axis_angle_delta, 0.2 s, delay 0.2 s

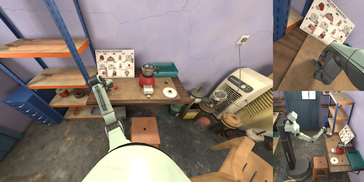R 713 264 53, 4 -1 -100, 98 -19 4, 7, tips 22 36 129, 24 72 131, 8 53 78, -13 51 69. Base. Head 0 46. Camera 111 0 665, 69 0 -72, 0 -100 0

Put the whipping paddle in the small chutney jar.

position: -2.6 -3.8 0.2; rotation: 0.01 0.02 1.00 27.4; gripper: 0.0; thumb: 0.0 0.3 -0.1; index: 0.1 -0.3 -0.2; middle: 0.0 0.0 0.0; ring: 0.0 0.0 0.0
base: 0.0 0.0 0.0
head: -0.1 0.0
